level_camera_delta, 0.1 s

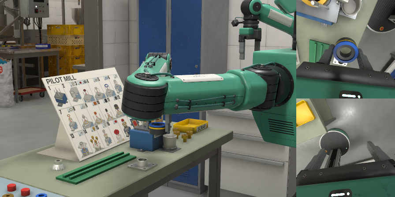R 440 136 1860, 0 100 0, 69 0 72, 110. L 33 333 1374, 0 100 0, 89 0 -47, 59. Camera 440, 0 17 99, 100 0 0

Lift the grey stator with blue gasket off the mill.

R500500500500500500500 L501544497500499500490
